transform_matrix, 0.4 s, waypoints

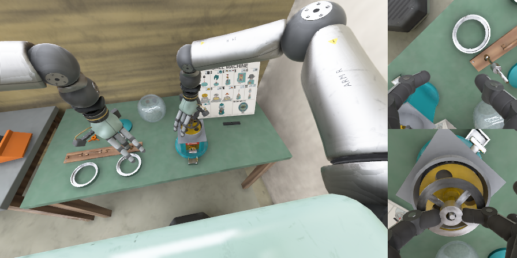R 558 -72 203, -3 2 -100, -63 78 4, 20, tips 0 -21 129, 23 78 145, 0 17 130, -23 77 145. L 451 212 268, 0 1 -100, 69 72 0, 55, tips 0 38 145, 23 -103 129, 0 -35 146, -23 -102 129. Base. Camera 126 -12 726, 59 -10 -80, -17 -99 0
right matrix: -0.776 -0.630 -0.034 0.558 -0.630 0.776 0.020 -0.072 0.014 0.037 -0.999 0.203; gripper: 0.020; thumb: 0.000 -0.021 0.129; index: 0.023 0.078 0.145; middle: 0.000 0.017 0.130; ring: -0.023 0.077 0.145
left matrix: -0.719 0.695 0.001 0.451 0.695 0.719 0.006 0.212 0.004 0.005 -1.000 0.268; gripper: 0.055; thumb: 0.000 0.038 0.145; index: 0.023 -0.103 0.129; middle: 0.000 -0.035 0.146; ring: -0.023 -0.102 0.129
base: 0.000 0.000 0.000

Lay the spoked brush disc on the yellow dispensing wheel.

right matrix: -0.782 -0.623 -0.035 0.556 -0.624 0.782 0.020 -0.074 0.015 0.037 -0.999 0.203; gripper: 0.005; thumb: 0.000 -0.014 0.127; middle: 0.000 0.004 0.122; ring: -0.023 0.078 0.145
left thumb: 0.000 0.037 0.145; index: 0.023 -0.102 0.130
